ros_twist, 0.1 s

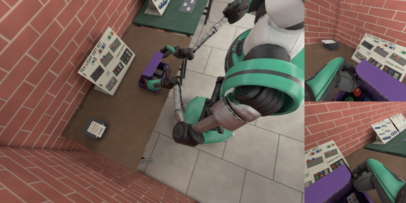R 504 -112 969, 70 47 -54, 60 -79 9, 7, tips 17 40 124, 22 65 128, 3 58 127, -12 50 121, -28 49 109. L 507 86 964, 69 -46 -56, -60 -79 -10, 9, tips 18 -34 125, 22 -65 129, 4 -51 125, -12 -49 121, -28 -49 110. Base. Camera 162 478 1784, 28 -28 -92, -90 -42 -14

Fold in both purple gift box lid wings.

right_twist: {linear: {x: -0.046, y: -0.012, z: -0.063}, angular: {x: 0.06, y: -0.23, z: 0.07}}
right_gripper: {position: 0.000}
right_thumb: {thumb_x: 0.000, thumb_y: 0.000, thumb_z: 0.000}
right_index: {index_x: 0.000, index_y: 0.000, index_z: 0.000}
right_middle: {middle_x: 0.000, middle_y: 0.000, middle_z: 0.000}
right_ring: {ring_x: 0.000, ring_y: 0.000, ring_z: 0.000}
right_little: {little_x: 0.000, little_y: 0.000, little_z: 0.000}
left_twist: {linear: {x: -0.046, y: -0.016, z: -0.060}, angular: {x: -0.09, y: -0.18, z: -0.01}}
left_gripper: {position: 0.000}
left_thumb: {thumb_x: 0.000, thumb_y: 0.000, thumb_z: 0.000}
left_index: {index_x: 0.000, index_y: 0.000, index_z: 0.000}
left_middle: {middle_x: 0.000, middle_y: 0.000, middle_z: 0.000}
left_ring: {ring_x: 0.000, ring_y: 0.000, ring_z: 0.000}
left_little: {little_x: 0.000, little_y: 0.000, little_z: 0.000}
cmd_vel: {linear: {x: 0.000, y: 0.000}, angular: {z: 0.00}}
